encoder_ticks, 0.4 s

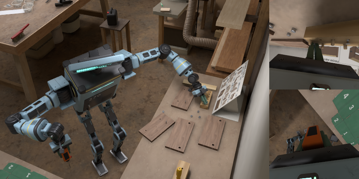R joints 125 80 -84 117 97 -101 -142, 405 -415 1005, 1 0 -100, 0 -100 0, 42. L joints 128 89 -130 79 121 -18 -31, 505 669 832, 72 1 -70, -2 100 0, 5. Torso joints 402. Base. Camera 1405 -534 2312, -62 39 -68, 57 82 -5
3471,2962,1091,3384,3153,897,430,42,3507,3062,567,2952,3424,1847,1693,5,402,0,0,2048

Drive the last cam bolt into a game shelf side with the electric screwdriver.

3472,2961,1091,3383,3154,895,431,32,3505,3063,565,2960,3412,1848,1705,0,401,0,0,2048
